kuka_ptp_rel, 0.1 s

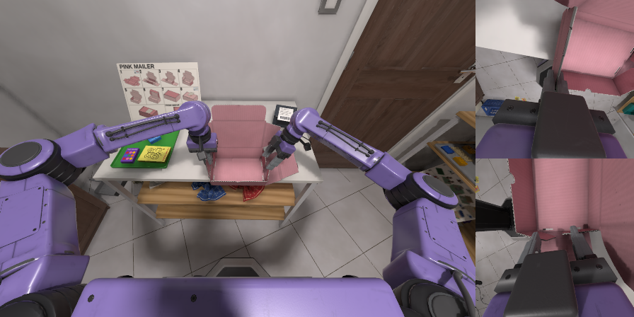R joints 72 45 106 90 -48 -97 -24, 522 -127 87, -13 46 -88, 99 12 -9, 61. L joints 96 38 85 100 -52 -105 95, 497 115 122, 0 -3 -100, 0 -100 3, 7. Torso joints 701. Base. Head 0 52. Camera 124 0 610, 62 0 -79, 0 -100 0

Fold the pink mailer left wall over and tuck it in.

R: PTP_REL {A1 -0.60, A2 0.70, A3 0.15, A4 1.63, A5 -2.67, A6 2.59, A7 0.04}
R: GRIP(51.7)
L: GRIP(0.4)
